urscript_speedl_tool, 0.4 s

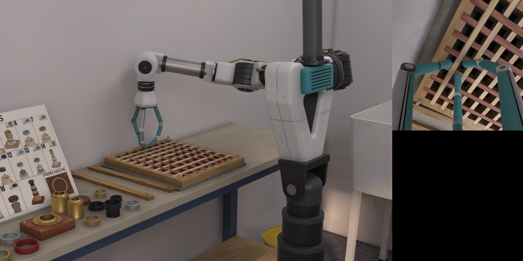R -179 631 2132, -3 100 5, 76 6 -65, 24, tips 0 -19 199, 16 9 200, -16 10 199. Base. Camera 689, 0 26 97, 100 0 0

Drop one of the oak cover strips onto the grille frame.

speedl(in_tool([-0.075, 0.044, -0.050, -0.07, -0.06, -0.66]), a=5)
rq_move(190)
set_thumb([0.000, -0.018, -0.002])
set_index([0.016, 0.008, -0.001])
set_middle([-0.016, 0.011, -0.001])
set_base([0.000, 0.000, 0.000])
